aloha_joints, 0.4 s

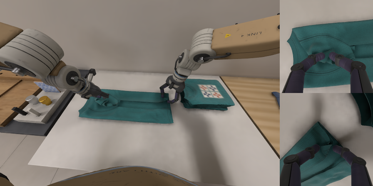R joints 120 10 -129 88 -46 31 -54, 440 -114 25, -4 17 -98, -70 -71 -10, 28, tips 0 -23 146, 0 22 146. L joints 127 34 -117 136 -68 -10 -85, 392 229 66, 41 -3 -91, -7 -100 0, 8, tips 0 14 144, 0 -11 144. Torso joints 380. Base. Head 5 49. Camera 113 7 445, 65 5 -76, 8 -100 0
[2.219, 0.587, -2.038, 2.375, -1.181, -0.182, -1.481, 0.06, 0.000, 0.014, 0.144, 0.000, -0.011, 0.144, 2.088, 0.167, -2.243, 1.529, -0.808, 0.538, -0.936, 0.22, 0.000, -0.023, 0.146, 0.000, 0.022, 0.146, 0.380, 0.000, 0.000, 0.000, 0.081, 0.862]

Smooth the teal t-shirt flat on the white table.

[2.219, 0.563, -2.045, 2.233, -1.158, -0.080, -1.567, 0.16, 0.000, 0.019, 0.146, 0.000, -0.018, 0.146, 2.065, -0.076, -2.324, 1.243, -1.044, 0.820, -1.072, 0.22, 0.000, -0.024, 0.146, 0.000, 0.022, 0.147, 0.380, 0.000, 0.000, 0.000, 0.081, 0.862]
